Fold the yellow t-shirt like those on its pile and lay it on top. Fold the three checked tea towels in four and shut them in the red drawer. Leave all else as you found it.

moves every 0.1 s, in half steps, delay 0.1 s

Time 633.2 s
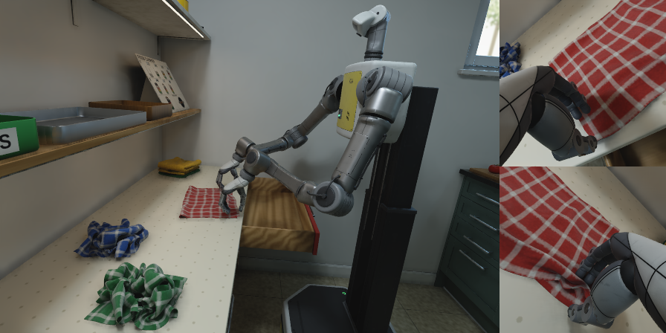C515 R479623589514599502402514483040t514523634i525579635m506579636r488579631e570560642 L489620515513599500599487503034t514475634i525425635m507424635r489424631e570580454

R538498502e527502512 L505484498500502504500
R538500502500500500500e525504513 L505486498500502504500
R537500503e525502513 L505488498500504504500
R530500504e520500511 L505486498500504504500
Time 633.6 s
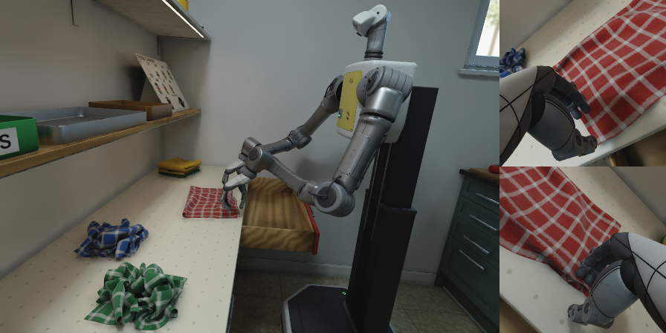C515 R486623590513599502402514483040t514523634i525579635m506579636r488579631e576561645 L490616515510599500599490502034t514475634i525425635m507424635r489424631e571579453

R525500502 L505484496500502504500
R518498501501500502500 L504486494500504504500
R513494499499500503500 L502484495502508504500
R510486498500500504500 L500482496502510505500
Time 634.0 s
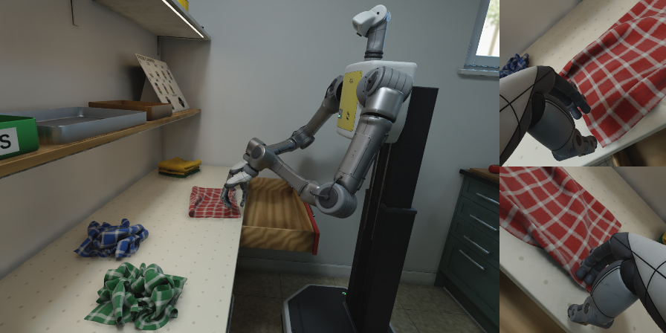C515 R492623591513599502402513483040t514523634i525579635m506579636r488579631e581561647 L490614514507600499600493499034t514475634i525425635m507424635r489424631e572579451

R508478499500500504500 L499482494501512506500
R506470499498500505500 L499480492500512504500
R505464498499500507500 L497480493500512504500
R505464496499500507500 L496482495502510504500e486490478
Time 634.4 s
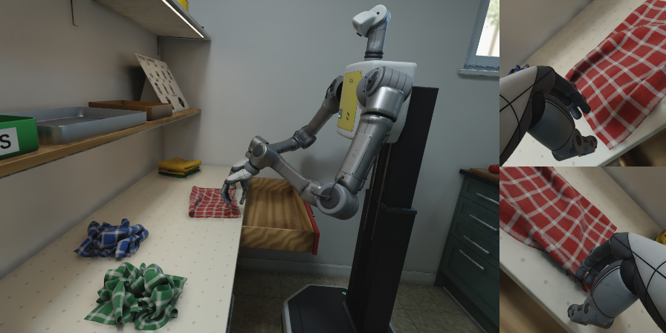C515 R493619591509600501402509483040t514523634i525579635m506579636r488579631e583561649 L490610513503600499599497490034t514475634i525425635m507424635r489424631e571578447

R504468498 L495484494502510504500e486490480
R504474498499500503500 L495486494502508504500
R501480497 L498488496501504502500
R502490499
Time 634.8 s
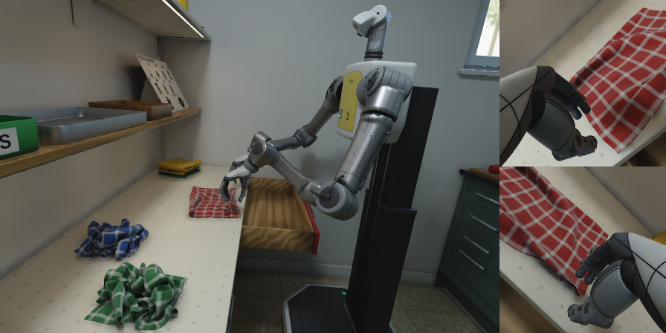C515 R493612591505600500402505483040t514523634i525579635m506579636r488579631e585559651 L488607512500600500599500483034t514475634i525425635m507424635r489424631e570577443

R502494499
hold
hold
R489498496501500502500
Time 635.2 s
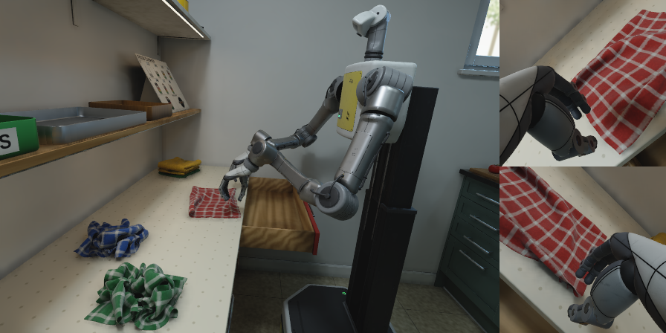C515 R493611591505600500402505483040t514523634i525579635m506579636r488579631e585559651 L488606512500600500598500483034t514475634i525425635m507424635r489424631e569577443

R473496495
R459496492500500504500
R448496491
R439496492500500504500
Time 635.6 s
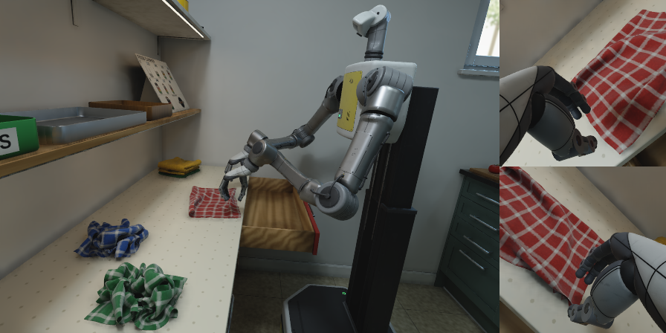C515 R486611590503600500401503483040t514523634i525579635m506579636r488579631e581559649 L488606512500600500598500483034t514475634i525425635m507424635r489424631e569577443

R434496490501500506500
R436496490501500506500e449494475
R436496490500500504500
R434496490498500505500
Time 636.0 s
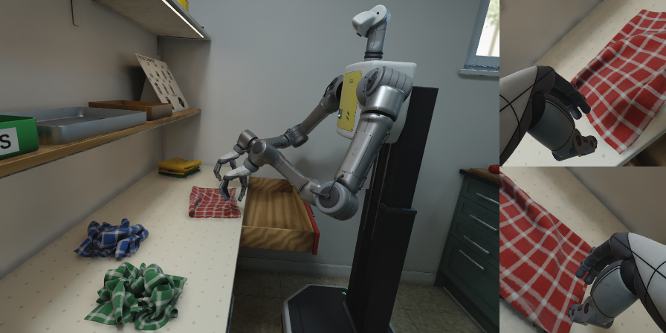C515 R472611588500600500401501483040t514523634i525579635m506579636r488579631e570559644 L488606512500600500598500483034t514475634i525425635m507424635r489424631e569576443

R434498490499502507500
R430502490
R427508489500502504500
R430514490501502506500
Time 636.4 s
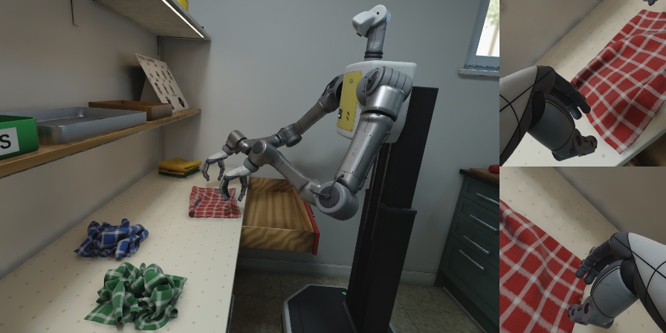C515 R456611586498600500401498484040t514523634i525579635m506579636r488579631e560558637 L488606512500600500598500483034t514475634i525425635m507424635r489424631e569576443

R439520492501502506500
R458526495
R476530496
R490528498499500503500
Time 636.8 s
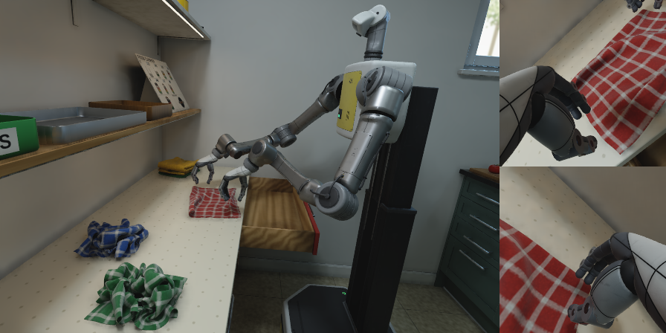C515 R444617585496600500401496485040t514523634i525579635m506579636r488579631e551557628 L488606512500600500598500483034t514475634i525425635m507424635r489424631e570576443

R499526498
R502516499
hold
hold
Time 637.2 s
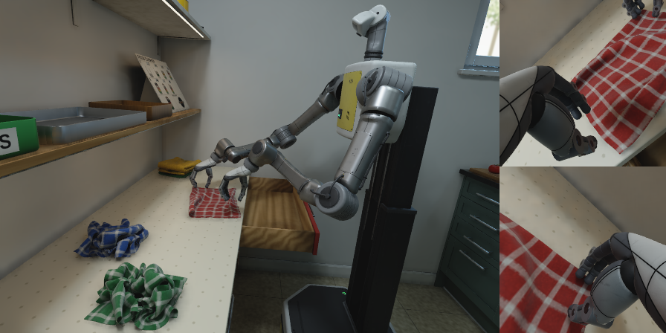C515 R443622584495600499401495485040t514523634i525579635m506579636r488579631e550558624 L488606512500600500598500483034t514475634i525425635m507424635r489424631e570576443

hold
R502502499
R502510499
R502516499
R502516499
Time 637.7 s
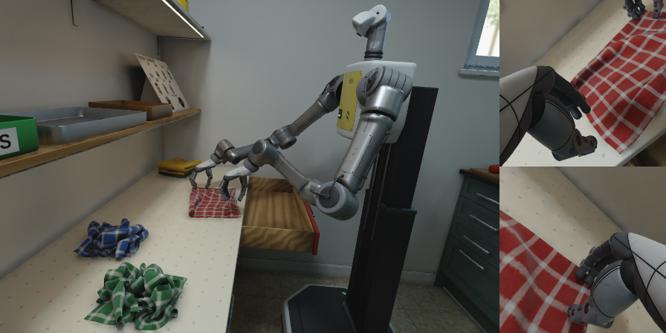C515 R443623584495600499401495485040t514523634i525579635m506579636r488579631e550559624 L488606512500600500598500483034t514475634i525425635m507424635r489424631e570576443

R502512499
R502506499
hold
hold
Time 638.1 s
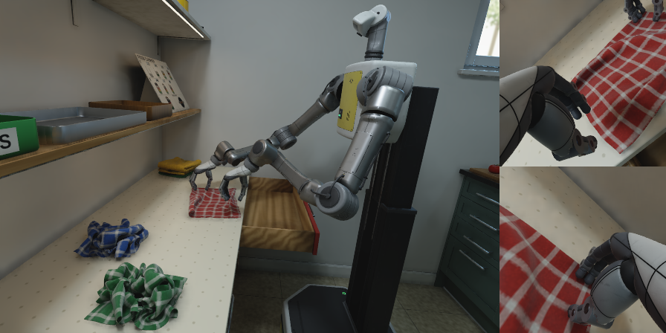C515 R443625584495600499401495485040t514522634i525579635m506579636r488579631e550559622 L488606512500600500598500483034t514475634i525425635m507424635r489424631e570576443

R502504499t500501500
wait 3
R503502501t501503500i500498500m500496499r500497500
Rt501507500i500494500m500492499r500493500
Rt502510500i500491500m500490500r500490500
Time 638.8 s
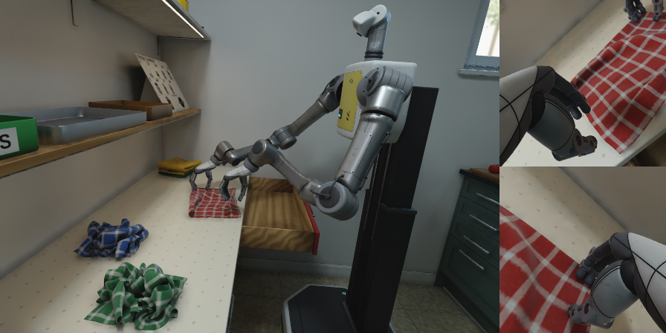C515 R443625584495600499401495485038t514523634i525578635m506576635r488577631e550559622 L488606512500600500598500483034t514475634i525425635m507424635r489424631e569576443

Rt501509500i500489500m500489500r500489500
Rt500499499i500489500m500491500r500490500
Ri500496500m500495500r500495500
Rt499496500i500496500m500497500r500497500
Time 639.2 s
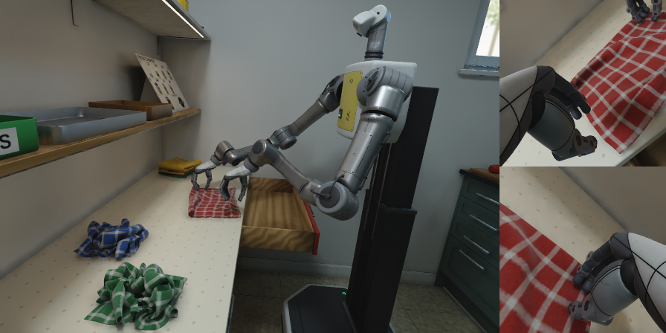C515 R443625584495600499401495485021t515526634i525565635m506564635r488564631e550559623 L488606512500600500598500483034t514475634i525425635m507424635r489424631e569576443

Rt501509499i499497499m500499499r500496500
Rt502524494i498489496m500496497
Rt504538487i497483493m499491496r500497500
Rt504533485i498483492m499490496r500498500
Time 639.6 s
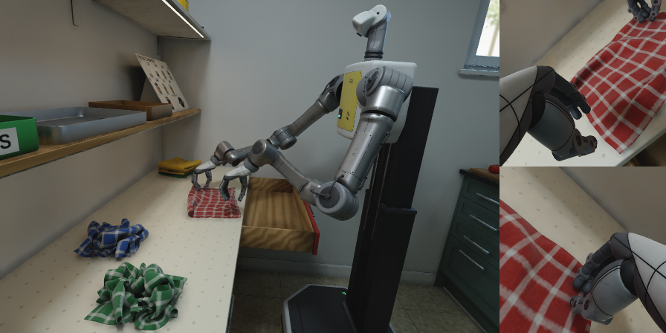C515 R443625585495600499401495485001t517541631i524557633m506560633r488560631e550559623 L488606512500600500598500483034t514475634i525425635m507424635r489424631e570576443

Rt501521490i498487494r500497500
Rt497487506i500505503m501507504r500503500
Rt498489506
Rt498497502i500500501m501503502r500502500
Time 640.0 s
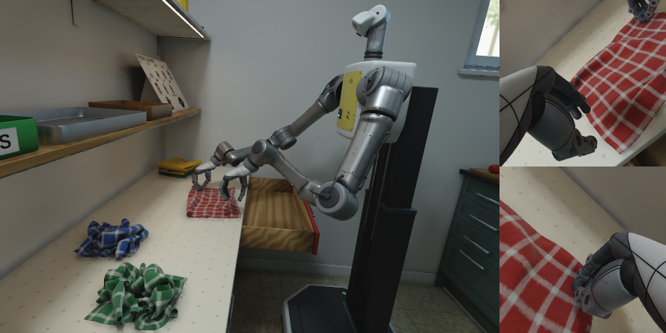C515 R443625584495600499401495485000t518544631i524558634m506557633r488560631e551559622 L488606512500600500598500483034t514475634i525425635m507424635r489424631e570576443

Rt502519493i499489496m500493498r500496500
Rt504532485i497481491m499488495r500493500
Rt503526487m499491496
Rt503526486i497482491m500493497r500496500
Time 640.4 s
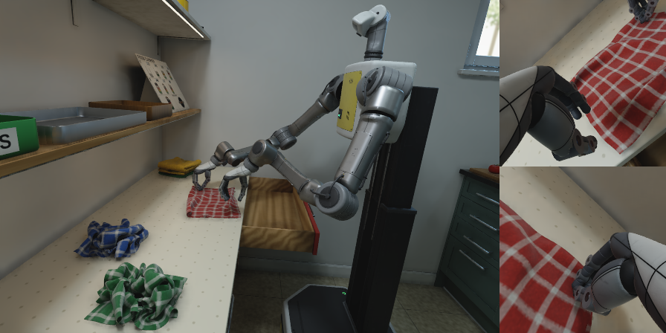C515 R443625584495600499401495485000t519549631i523558635m506553632r488556632e551559622 L488606512500600500598500483034t514475634i525425635m507424635r489424631e570576443

Rt498491504i503500501m501504503
Rt499494504i502497501m501501503r500497500
Rt499496504i498496501m500499503
Rt500501501i499495499
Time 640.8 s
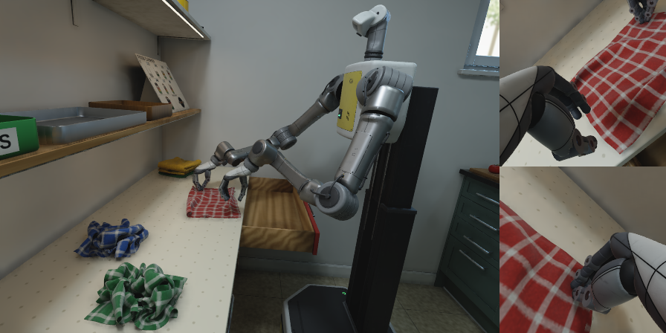C515 R443625584495600499401495485000t518546633i525557636m507553635r488553632e551559623 L488606512500600500598500483034t514475634i525425635m507424635r489424631e570576443

R502498499t500503500i499494498m500498500
R502500499t501505500i499495499
R502502499t502516494i497489496m499495497
Rt504530485i495481492m499491495
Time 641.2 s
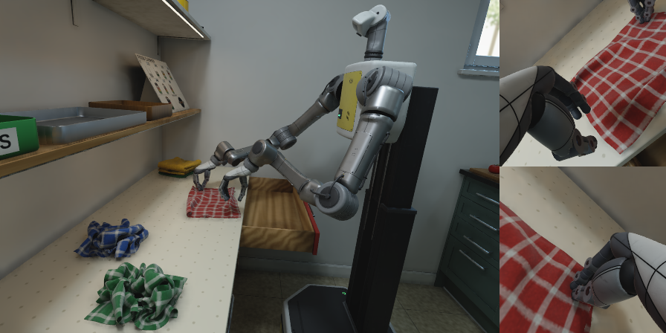C515 R443625584495600499401495485000t518546635i526556636m507551635r488552632e550559623 L488606512500600500598500483034t514475634i525425635m507424635r489424631e570576443

R502504499t505539478i494475488m499488493
R502502499t505537479
Rt505536480
R497502499t504535480m500495497
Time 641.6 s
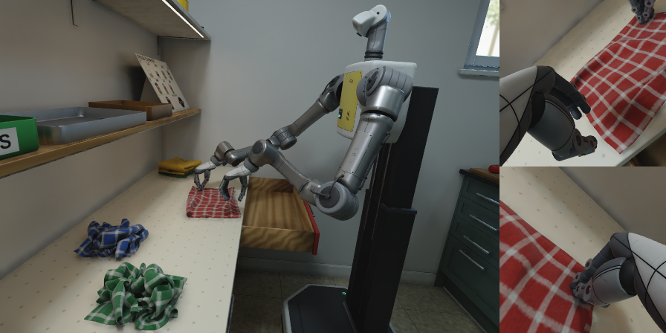C515 R443625584495600499401495485000t519550634i525556636m505543631r488552632e550559622 L488606512500600500598500483034t514475634i525425635m507424635r489424631e569576443

R493502499t504534480
R488502499t504534480
R486502498t504534480
R483502497t504534480
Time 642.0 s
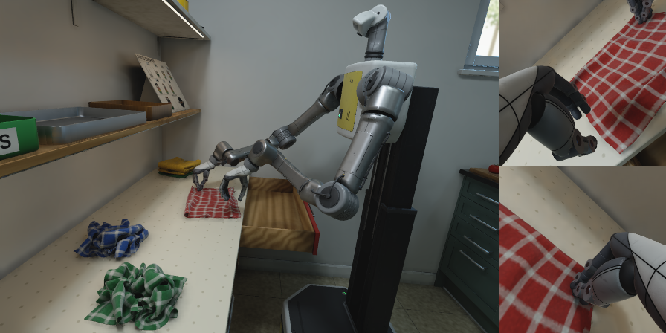C515 R441625584495600499401495484000t519550633i525556636m505542631r488552632e549559621 L488606512500600500598500483034t514475634i525425635m507424635r489424631e569576443

R483500497t504534480
R483500497t504534480
R484500499t504534480
R488500499t504534480
